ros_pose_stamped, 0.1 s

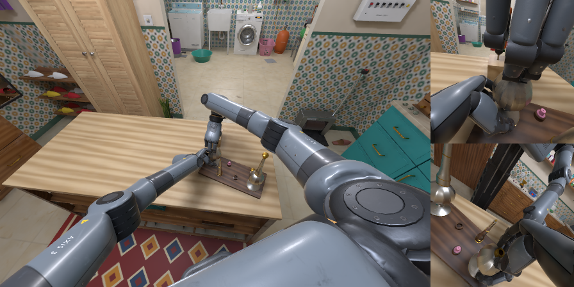R 581 -204 138, 0 2 -100, -76 65 1, 20, tips 17 29 123, 25 65 125, 6 65 125, -13 40 67. L 583 -197 27, -25 -64 -73, -95 29 6, 25, tips 20 -18 124, 26 -75 125, 6 -44 70, -13 -41 62. Base. Camera 119 -24 738, 61 -24 -75, -37 -93 0
right_pose: {position: {x: 0.5812, y: -0.2044, z: 0.1375}, orientation: {x: -0.419, y: 0.908, z: 0.008, w: 0.004}}
right_gripper: {position: 0.0201}
right_thumb: {thumb_x: 0.0166, thumb_y: 0.0286, thumb_z: 0.1233}
right_index: {index_x: 0.0252, index_y: 0.0654, index_z: 0.1247}
right_middle: {middle_x: 0.0056, middle_y: 0.0652, middle_z: 0.1249}
right_ring: {ring_x: -0.0131, ring_y: 0.0403, ring_z: 0.0666}
left_pose: {position: {x: 0.5829, y: -0.1974, z: 0.0275}, orientation: {x: 0.562, y: -0.740, z: 0.196, w: 0.315}}
left_gripper: {position: 0.0253}
left_thumb: {thumb_x: 0.0198, thumb_y: -0.0178, thumb_z: 0.1236}
left_index: {index_x: 0.0261, index_y: -0.0752, index_z: 0.1246}
left_middle: {middle_x: 0.0056, middle_y: -0.0439, middle_z: 0.0697}
left_ring: {ring_x: -0.0132, ring_y: -0.0405, ring_z: 0.0621}
base: {forward: 0.0000, left: 0.0000, turn_left: 0.000}

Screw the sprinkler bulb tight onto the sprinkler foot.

right_pose: {position: {x: 0.5826, y: -0.2066, z: 0.1358}, orientation: {x: -0.421, y: 0.907, z: 0.006, w: -0.001}}
right_gripper: {position: 0.0200}
right_thumb: {thumb_x: 0.0167, thumb_y: 0.0286, thumb_z: 0.1233}
right_index: {index_x: 0.0251, index_y: 0.0651, index_z: 0.1247}
right_middle: {middle_x: 0.0056, middle_y: 0.0651, middle_z: 0.1249}
right_ring: {ring_x: -0.0133, ring_y: 0.0404, ring_z: 0.0663}
left_pose: {position: {x: 0.5800, y: -0.1949, z: 0.0143}, orientation: {x: 0.567, y: -0.740, z: 0.182, w: 0.312}}
left_gripper: {position: 0.0103}
left_thumb: {thumb_x: 0.0170, thumb_y: -0.0267, thumb_z: 0.1223}
left_index: {index_x: 0.0250, index_y: -0.0673, index_z: 0.1237}
left_middle: {middle_x: 0.0056, middle_y: -0.0439, middle_z: 0.0699}
left_ring: {ring_x: -0.0132, ring_y: -0.0405, ring_z: 0.0628}
base: {forward: 0.0000, left: -0.0001, turn_left: 0.000}
